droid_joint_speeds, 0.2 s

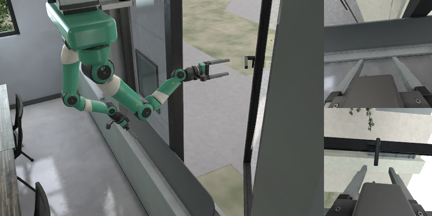R joints -10 29 93 -36 -36 -58, 625 -174 1472, 98 -18 1, -2 -3 100, 60. L joints 0 -21 85 0 -36 0, 238 200 984, 48 0 -88, 0 -100 0, 80. Torso joints 629. Base. Camera -248 -1308 2101, 36 78 -52, 90 -44 -4

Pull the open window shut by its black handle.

[0.09, 0.28, -0.50, -0.06, 0.23, 0.13, 0.37, 0.00, 0.01, 0.00, 0.00, 0.00, 0.01, 0.00, 0.000, 0.000, 0.000, 0.00]
